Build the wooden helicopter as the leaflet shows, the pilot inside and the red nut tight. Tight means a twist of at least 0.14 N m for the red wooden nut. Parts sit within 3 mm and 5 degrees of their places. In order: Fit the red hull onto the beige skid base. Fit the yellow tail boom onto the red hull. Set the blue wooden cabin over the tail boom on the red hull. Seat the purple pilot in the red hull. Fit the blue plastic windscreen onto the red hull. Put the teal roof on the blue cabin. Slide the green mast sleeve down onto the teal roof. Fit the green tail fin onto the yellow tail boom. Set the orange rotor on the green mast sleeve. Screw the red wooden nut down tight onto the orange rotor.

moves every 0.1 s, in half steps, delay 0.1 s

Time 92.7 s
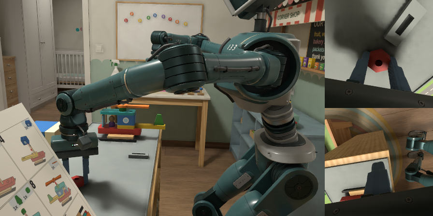C514 R497555563500600500600500497000e548507616 L446595415500600500406500467034e510515383

R502500501500502500500
R498500499
hold
R493504493496500499500 L500488500
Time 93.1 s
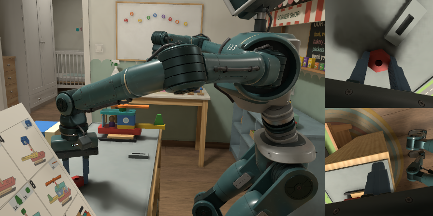C514 R497556564500600500600500494000e550507617 L446595415500600500406500467034e510515383

R484512478490500500500 L500468503501498498500
R471524462482500502500 L504452518501488498500
R461534445474498501500 L510446544500472500500
R454538434469498502500e467518484 L517450569498458499500e492468514
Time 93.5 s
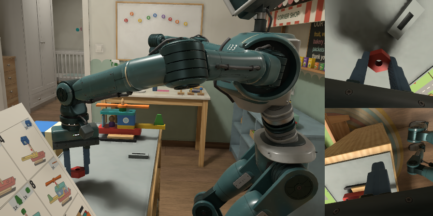C514 R492559558499599490600500494000e547509616 L447587418500600501408500461034e511513383

R448542428466500503500e464522481 L522454585498448499500e485466524
R445542426464500501500 L525458592498444499500e481470530
R445542426464500501500 L526458593500442500500e481470533
R445542426463500503500 L526458593500440500500
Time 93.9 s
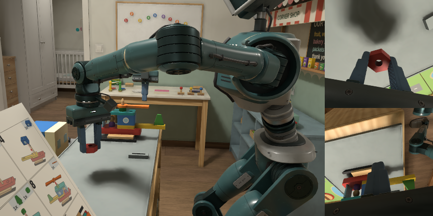C514 R481568542499594466600499495000e539514611 L452577436500600500430500429034e508506387

R445540429463500503500 L525458592500442500500
R447536430465500504500 L525460592501442498500
R450536432468500504500 L525460592501442498500
R460534446473500503500 L525458592500440500500
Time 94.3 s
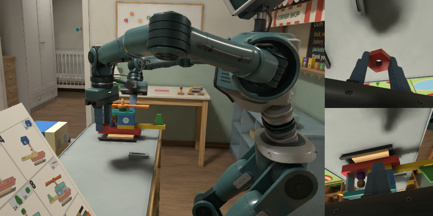C514 R469576527497582443600500495000e531524605 L458568456500600500467500406034e503500396

R475532470484500501500 L524456594500442500500
R489522487492500501500 L524458594500442500500
L525458592500440500500e488462571
L525458592500442500500e493462574
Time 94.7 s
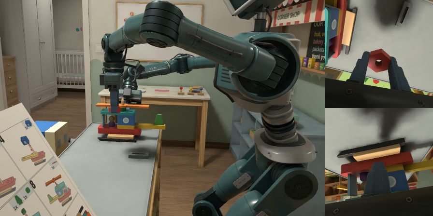C514 R465582521497575434600500495000e527531600 L462560474500600500504500400034e499494409

R500500500 L525458595500442500500e495466578
L525462592500442500500e498472578
L524466589500442500500e504474577
L520484571500454500500
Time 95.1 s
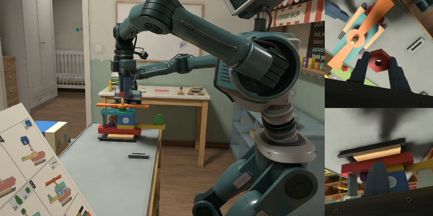C514 R465582521496575434600500495000e527531600 L468551494500600500546500411034e498486426

L512504548500470500500
L505514524501484498500
L501510508
hold
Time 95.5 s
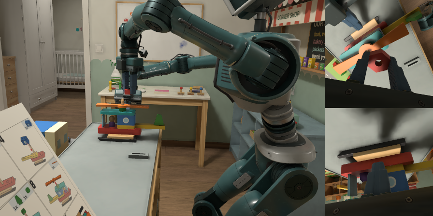C514 R465582521496575434600500495000e527532600 L471551505500600500567500426034e499485436

L500500500
hold
R501504496 L490502503500500503500
R498512489 L473506507
R499520484 L467510508
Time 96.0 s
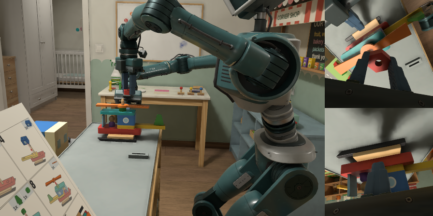C514 R465583520496575434600500495000e527532600 L470551506499600501567501426034e498485436

R497524483 L474514506
R501520486 L485516504
R500514490 L493516503
R500512497 L499516502
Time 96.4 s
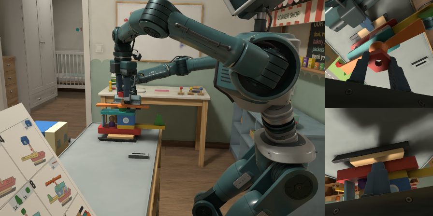C514 R464587517497575434600500495000e526534597 L465554507499600500567501426034e497488439

R500512500 L500518500
R500508500 L500518500
R500506500 L500518500
L500514500
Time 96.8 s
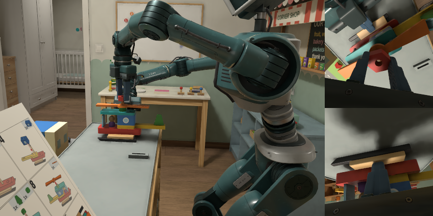C514 R464589517496575434600500495000e526535597 L465558507499600501567501426034e497490440

hold
hold
L500504500500546500500
R500508500 L500504500500594500500
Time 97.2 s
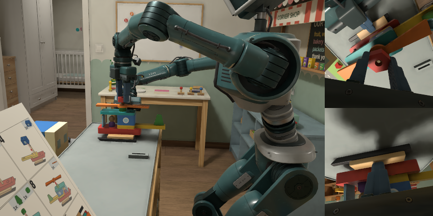C514 R464589517496575434600500495000e526535597 L465559507499600501564501424034e496490440

L500504500500612500500
L502506501500614500500
L502506501500614500500
L502506501503614500500e495512496
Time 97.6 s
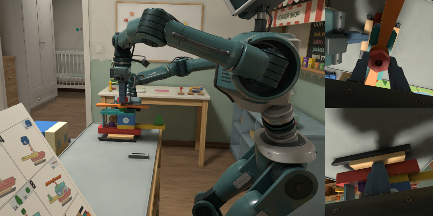C514 R464589517496575434600500495000e526535597 L465559507499600501499501400034e495494438

L502506501503614500500
L502506501503616500500
L502506501501616498500
L502506501501616498500
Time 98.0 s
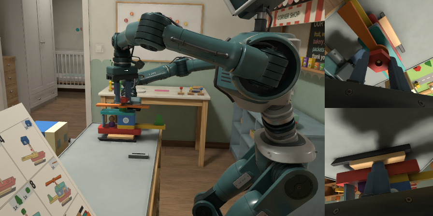C514 R464589517496575434600500495000e526535597 L465559507500600501419500442034e494497438

L503506502501616498500
L503506502502616497500
L503506502502616497500
L504506501502614497500
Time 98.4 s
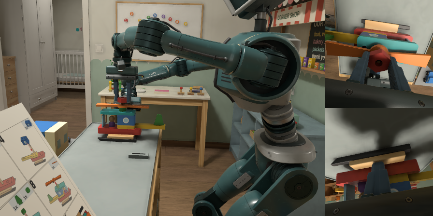C514 R464589517496575434600500495000e526535597 L464559507500600500403500523034e493501438

L504506501502614497500
L504506501501614496500e499508502
L504506501500614497500
L504506501500614497500
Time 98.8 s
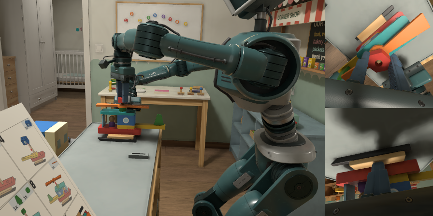C514 R464589517496575434600500495000e526535597 L464559507500600499452501588034e493503438

L504506501501614496500
L504506501500616497500
L504506501500616497500
L503506500500608497500
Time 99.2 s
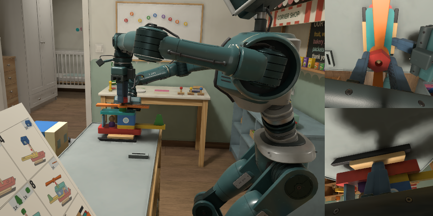C514 R464589517496575434600500495000e526535597 L464559507499600499534501594034e492505438

L503506500500566497500
L504506498500526497500
hold
hold
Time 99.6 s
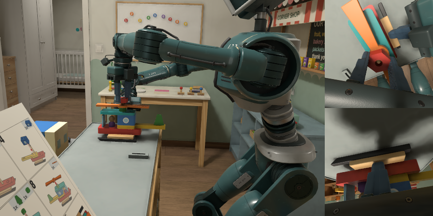C514 R464589517496575434600500495000e526535597 L464559507499600499568502574034e492506437

L500500500500500500500
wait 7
L500500500500500500514
hold
hold
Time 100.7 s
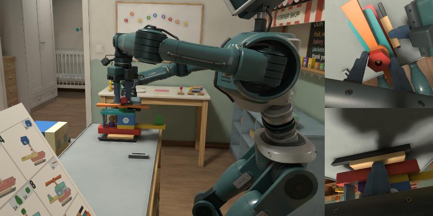C514 R464589517496575434600500495000e526535597 L465559507498600499568502574043e492506437

hold
L498502499498490499500
L500504500500448497500
L503506500500406497500
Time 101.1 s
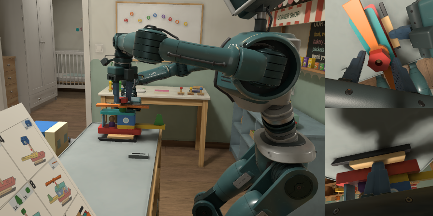C514 R464589517496575434600500495000e526535597 L465559507499600499562502578048e492506437

L503504500498386499500
L500502500498384499500
L499500502500384500500
L500500500499382502500
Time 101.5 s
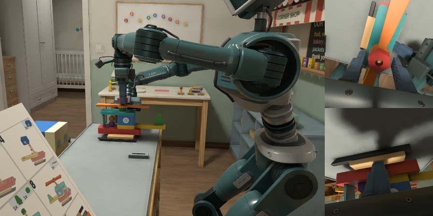C514 R464589517496575434600500495000e526535597 L465560507501600499484501599048e492506438

L500500500497382500500
L500502500500382500500e502486497
L499500502500384500500
L497500500500384500500
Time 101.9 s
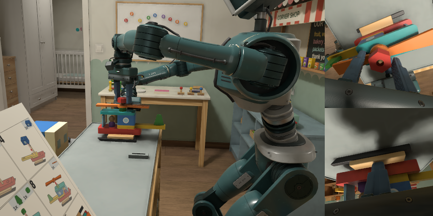C514 R464589517496575434600500495000e526535597 L465560507501600500414501551048e492504437

L497500500500382500500
L498500499500382500500
L498500499498382499500
L499502502498382499500
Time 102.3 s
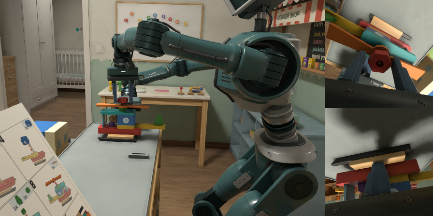C514 R464589517496575434600500495000e526535597 L465560507501600501406501467048e493501437

L499502502498382499500e505480504
L500500500499382502500
L500500500499384502500
L498502499498384499500
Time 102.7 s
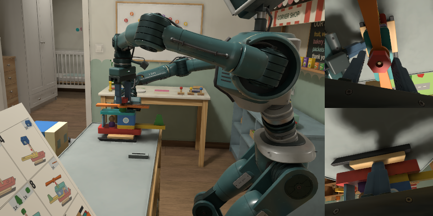C514 R464589517496575434600500495000e526535597 L465560507499600501465501406048e494498437

L497500500498384499500
L497500500500382500500
L500500500500384500500
L500502500498384499500
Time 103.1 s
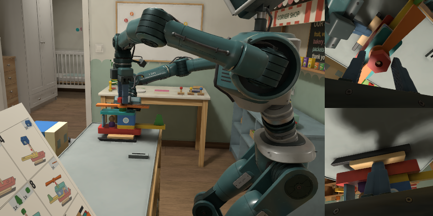C514 R464589517496575434600500495000e526535597 L465560507499600501549502413048e495494438

L500500500498382499500
L498500499499394502460
L498500499500436500460
L499500502500478500460e505490506
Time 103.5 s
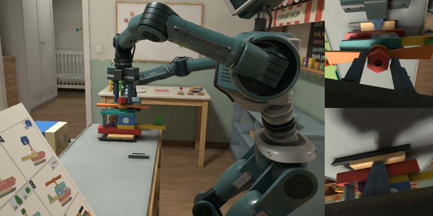C514 R464589517496575434600500495000e526535597 L465560507498600500595501468044e496491440

L500502500498498499464
hold
hold
L500502500500512500500
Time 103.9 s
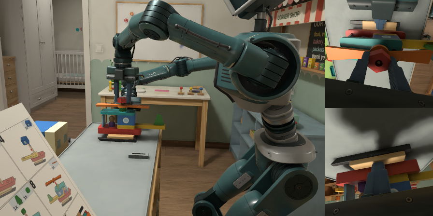C514 R464589517496575434600500495000e526535597 L465560507498600500597501478034e497490441

L500502500500550500500
L502502501500588500500
L502502501501608498500
L502502501501612498500
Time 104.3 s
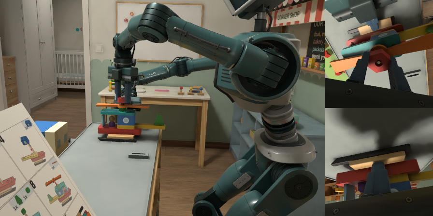C514 R464589517496575434600500495000e526535597 L465560507498600500584501446034e496491440

L502502501501612498500
L502502501501610498500
L502502501501610498500
L502502501501610498500
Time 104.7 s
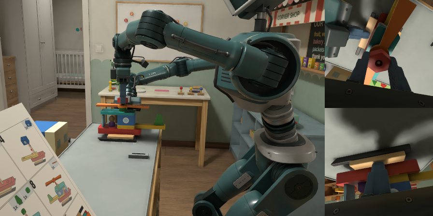C514 R464589517496575434600500495000e526535597 L465560507499600501508501400034e494496438

L502502501501612498500
L502502501501612498500
L502504501501612498500e498510496
L502504501501610498500
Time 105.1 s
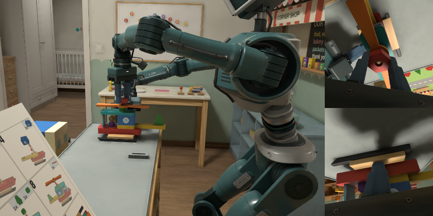C514 R464589517496575434600500495000e526535597 L465560507499600501433500426034e493499437

L503504502501610498500
L502504501502610497500
L503504500501612496500
L504504501500610497500
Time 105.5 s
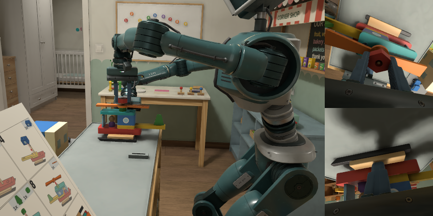C514 R464589517496575434600500495000e526535597 L465560507500600501400500499034e493502437

L504504501500610497500
L503504500501610496500
L503504500501610496500
L503504500500612497500
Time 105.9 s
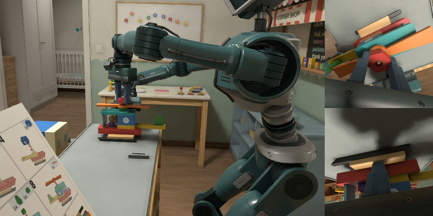C514 R464589517496575434600500495000e526535597 L465560507500600500431500572034e492504437

L503504500500612497500e499504504
L503504500500612497500
L503504500500610497500
L503504500500610497500
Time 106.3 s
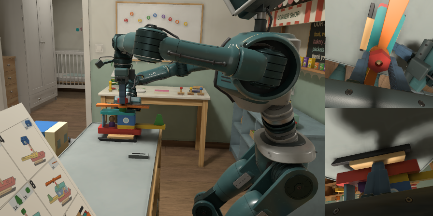C514 R464589517496575434600500495000e526535597 L465560507500600499506501600034e492506437

L503504500500610497500
L503504500500600497500
L503504500498560499500
L503504500498522499500
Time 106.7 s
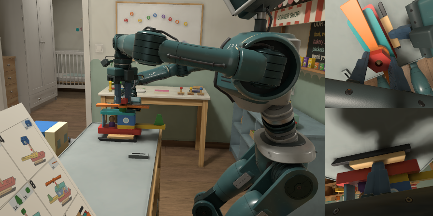C514 R464589517496575434600500495000e526535597 L464560507499600499572501570034e492507437

hold
hold
L500500500500500500500
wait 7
L500500500500500500514
hold
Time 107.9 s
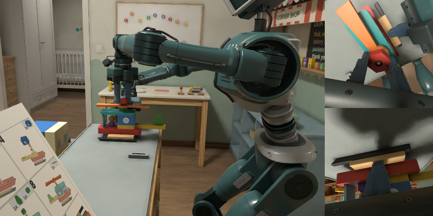C514 R464589517496575434600500495000e526535597 L465560507499600499574501567034e492508437

hold
hold
L497502500500498500500
L500502500498464499500
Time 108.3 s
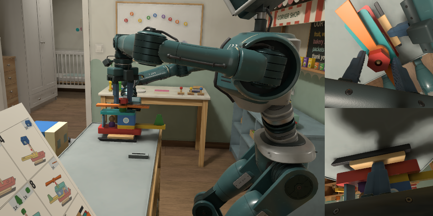C514 R464589517496575434600500495000e526535597 L465560507499600499575501567048e492508437

L502504501498418499500
L500502500498392499500
L500502500498384499500
L500500500500382500500
